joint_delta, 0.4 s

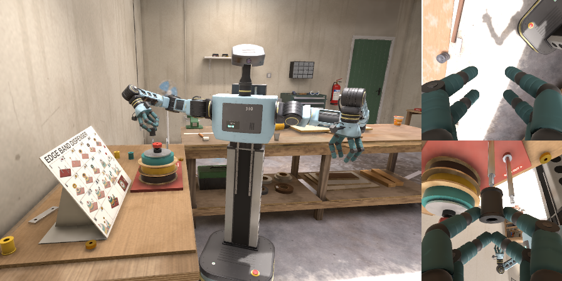R joints 96 132 -79 114 -43 106 7, 207 -432 1051, 14 66 -74, -98 22 0, 25, tips 19 -20 130, 19 21 131, -19 6 127, -19 -7 126. L joints 138 101 -113 121 -84 115 -116, 323 427 1025, 0 0 -100, -75 -66 0, 34, tips 19 25 131, 19 -26 131, -19 -26 131, -19 25 131. Torso joints 652. Base. Camera 1333 197 1322, -93 -27 -26, -28 96 2

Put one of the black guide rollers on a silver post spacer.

R501523407517448443435486t500513496i500480493m500496497r500504498 Lt500499500i500500500m500500500r500500500 B500500500
